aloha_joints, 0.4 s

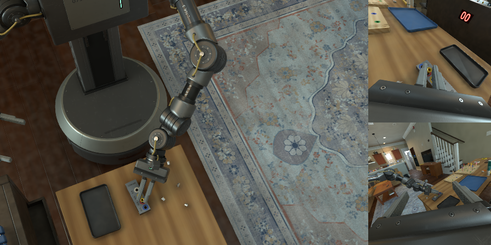R joints 7 65 22 112 -49 30 -105, 499 -388 320, 57 82 -7, 82 -57 -5, 110. L joints 83 5 -122 68 1 -18 -73, 720 -83 42, 63 -60 -48, -69 -73 1, 13. Torso joints 646. Camera 1258 -211 1720, -40 20 -90, 39 92 3
[1.447, 0.080, -2.131, 1.187, 0.009, -0.308, -1.281, 0.12, 0.117, 1.127, 0.393, 1.960, -0.855, 0.528, -1.827, 1.00, 0.646]

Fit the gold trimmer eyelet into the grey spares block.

[1.441, 0.079, -2.133, 1.181, 0.014, -0.307, -1.285, 0.00, 0.117, 1.127, 0.392, 1.960, -0.855, 0.528, -1.828, 1.00, 0.646]
